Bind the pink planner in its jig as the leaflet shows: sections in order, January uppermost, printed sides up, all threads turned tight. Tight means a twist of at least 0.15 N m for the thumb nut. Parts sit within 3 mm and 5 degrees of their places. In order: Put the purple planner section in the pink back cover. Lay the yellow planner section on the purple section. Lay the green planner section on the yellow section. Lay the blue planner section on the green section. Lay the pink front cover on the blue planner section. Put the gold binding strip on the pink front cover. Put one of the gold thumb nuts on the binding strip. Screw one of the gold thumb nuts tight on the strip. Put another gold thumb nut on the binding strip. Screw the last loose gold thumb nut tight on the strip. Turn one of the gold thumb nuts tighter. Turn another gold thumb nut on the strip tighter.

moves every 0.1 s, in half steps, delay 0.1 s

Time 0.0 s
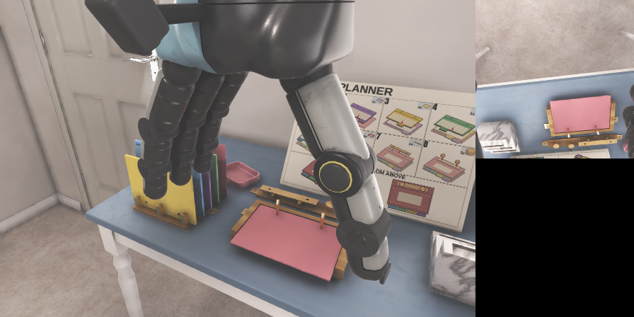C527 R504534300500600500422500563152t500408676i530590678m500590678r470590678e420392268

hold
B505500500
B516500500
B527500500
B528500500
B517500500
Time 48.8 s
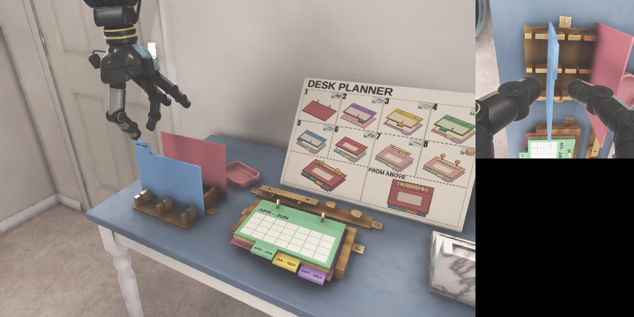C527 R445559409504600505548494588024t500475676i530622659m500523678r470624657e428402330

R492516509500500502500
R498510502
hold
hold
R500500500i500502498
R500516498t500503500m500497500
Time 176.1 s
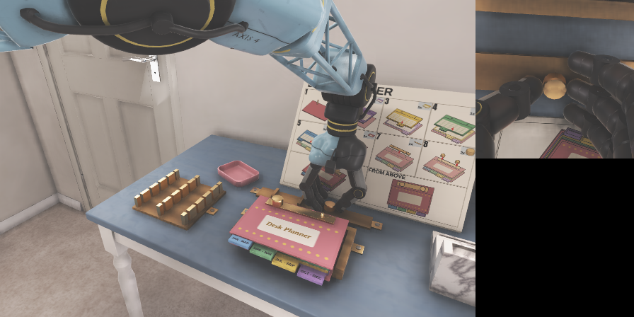C527 R554604398500600500412500547023t500476676i530521678m500522679r470521678e485489317

Ri500495499m500492498
Rt500509497m500490497r500497499
Rt500507498
Rt500506499m500491498r500499500
Rt500504499i500501500m500492498
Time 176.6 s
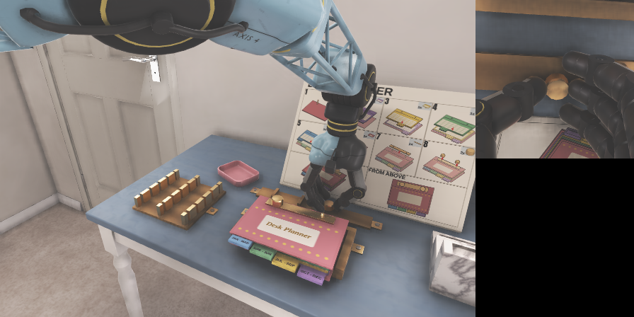C527 R554604398500600500412500547020t500480675i530515677m500524679r470516676e485489317

Rr500501501
R500498500t500503499m500493498r500502501
R500490500t500501500i500502501
R500480500i500502501m500494499r500502501
R500462500500494500500t500501500i500502501
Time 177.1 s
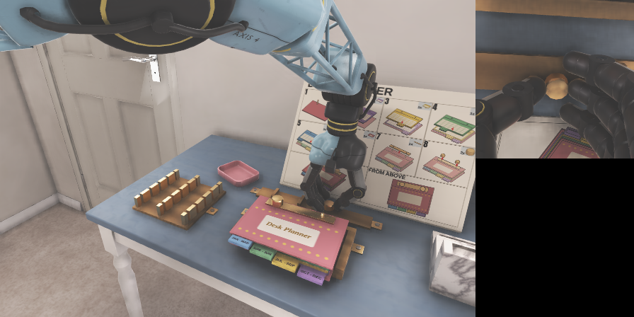C527 R554604398500600500412500547021t500479675i530516677m500524679r470517677e485489317

R500442500500484500500t500501499r500502500
R497430491498468500500i500502500m500496498
R489430480498450500500t500501499e501456462
R481444460500430500500e507458438
R473462438500412502500t500504499i500499500m500495499r500499500e507462416
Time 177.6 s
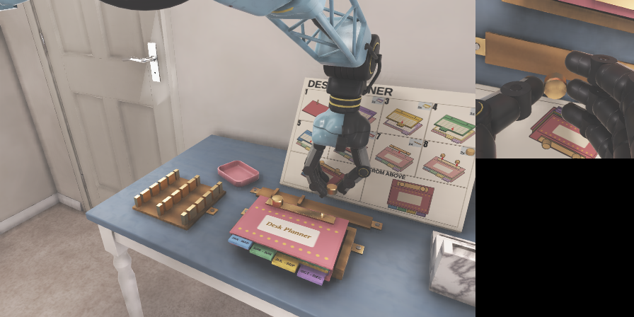C527 R553589397501600500404501527022t500477676i530519678m500522678r470519678e485480313

R468478427500404502500t500508498i500497500m500493499r500498500e505466407
R465484426500402500500t500510497i500496499m500492498r500496499e505472407
R467488433500412500500t500509497r500497499e501478415
R475490447500434502500t500506498e499486437
R486494467500458502500t500503499i500501500m500493498r500501500e499494461
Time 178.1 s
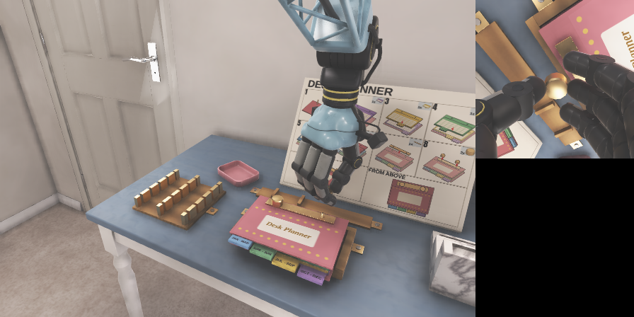C527 R546583382501600500411501455021t500479676i530516677m500523679r470517677e486471290

R492498486500480502500t500502500e501502484
Rt500501500i500502501m500494498r500502501
Rr500502501
hold
R500502498t500501500i500501501m500496499
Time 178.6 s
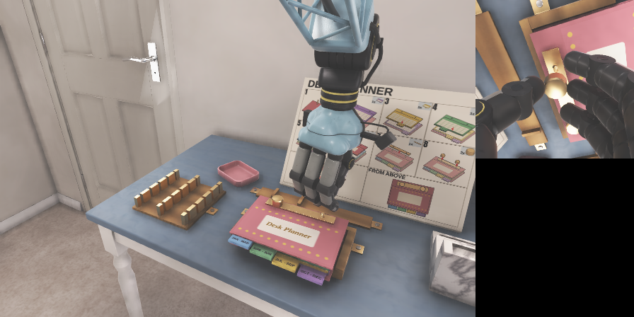C527 R543582376500600500426500433021t500478676i530517677m500523679r470518677e486470285

R503512496r500501500
R505520497i500501500
R502524498t500502499
R500522500
R500516500
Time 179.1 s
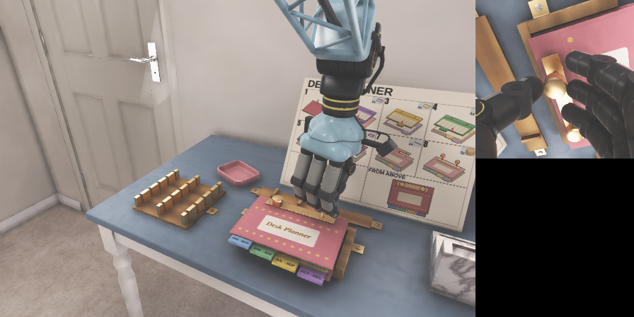C527 R544586375500600500425500433022t500477677i530518678m500522679r470519678e486472285

R500508500
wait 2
Rt500503499
hold
R500500500
R500502500m500496499
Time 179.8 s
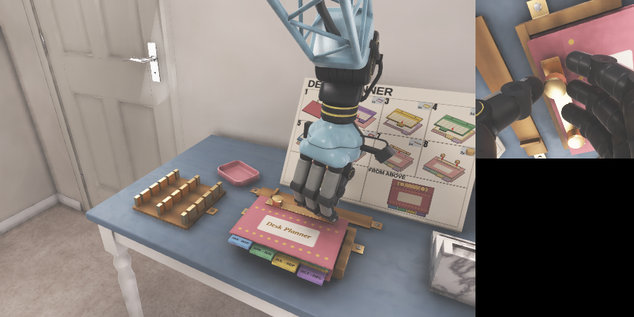C527 R544588375500600500425500433022t500477676i530519678m500522679r470519678e486473286

R498506500
R498506500
R498506500
R500506500
R500506500
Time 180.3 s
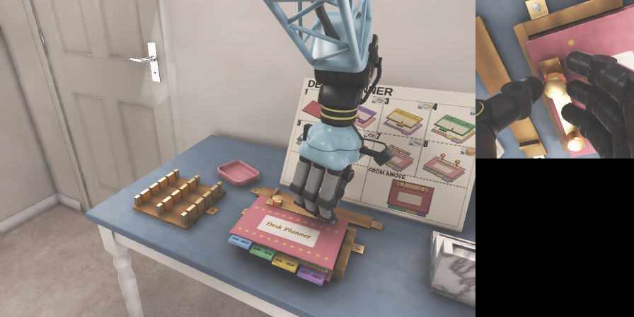C527 R543589375500600500425500433022t500477676i530519678m500522679r470519678e487474286

R500506500
R500504500
hold
hold
R500502500500518500500t500503499i500499500m500495499r500499500
